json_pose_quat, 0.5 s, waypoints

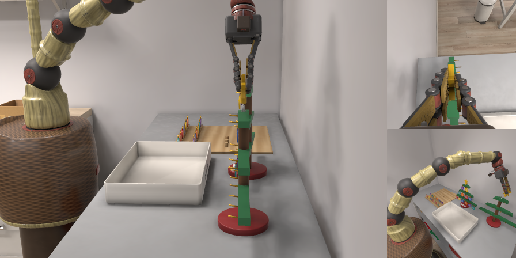R 668 -551 1231, -9 -50 -86, -98 18 0, 9. Base. Camera 472 -1615 1410, 6 96 -26, 100 -7 -3
{"arm": {"position": [0.668, -0.551, 1.231], "rotation": [0.200, 0.618, -0.741, 0.169], "gripper": 0.009}, "base": [0.000, 0.000, 0.000]}

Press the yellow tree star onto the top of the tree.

{"arm": {"position": [0.668, -0.548, 1.231], "rotation": [0.198, 0.621, -0.739, 0.170], "gripper": 0.000}}
